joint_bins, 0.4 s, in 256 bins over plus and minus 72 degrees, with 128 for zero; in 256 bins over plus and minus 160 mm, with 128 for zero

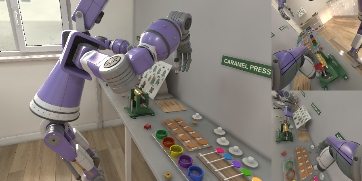R joints 86 84 -35 106 107 -84 -15, 419 -352 389, 0 0 -100, 76 65 0, 38, tips 15 20 124, 21 73 125, 4 73 126, -13 74 122. L joints 106 58 -94 115 109 -54 -42, 401 113 193, 0 0 -100, 1 100 0, 20, tips 15 -29 124, 24 -65 125, 6 -65 125, -10 -42 56. Torso joints 471. Base. Camera -46 -1039 592, 34 87 -35, 93 -36 1

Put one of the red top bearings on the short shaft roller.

128 128 128 128 128 128 128 102 128 128 128 128 128 128 128 128 128 128 128 128 127 127 128 127 127 128 128 15 128 128 128 128 128 128 128 128 128 128 128 128 128 128 128 128
